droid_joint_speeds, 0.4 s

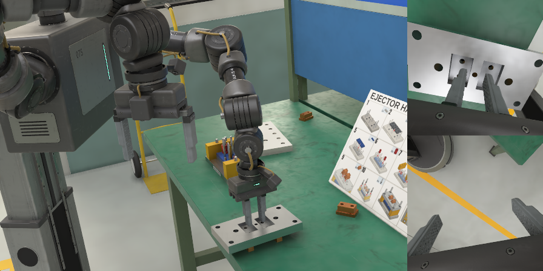R joints 150 51 -136 123 -76 31 -112, 410 -390 1221, 0 0 -100, 99 -13 0, 110. L joints 85 -10 -120 71 -61 5 -62, 505 -28 879, 0 0 -100, -82 -57 0, 27. Torso joints 833. Base. Camera 704 -1190 1568, -24 90 -36, 97 21 -11

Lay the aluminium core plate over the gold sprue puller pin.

[0.00, 0.00, 0.00, 0.00, 0.00, 0.00, 0.00, 0.00, -0.05, -0.02, -0.03, -0.06, 0.03, -0.01, -0.03, 0.76, 0.000, 0.000, 0.000, 0.000]
